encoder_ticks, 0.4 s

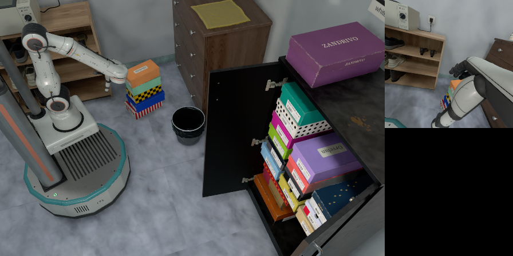R joints 20 -2 140 -94 -84 97, 379 113 657, -19 42 -89, 55 79 26, 136, tips 22 -18 174, 30 151 176, 6 151 177, -18 151 172, -40 149 145. Torso joints 176. Base. Camera -47 -1312 1870, 38 51 -77, 80 -60 0
2272,2022,3637,973,1097,3155,136,22,-18,174,30,151,176,6,151,177,-18,151,172,-40,149,145,176,0,0,2048

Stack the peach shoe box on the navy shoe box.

2274,2024,3637,975,1094,3154,136,22,-18,174,30,151,176,6,151,177,-18,152,172,-40,149,145,176,-9,18,2071
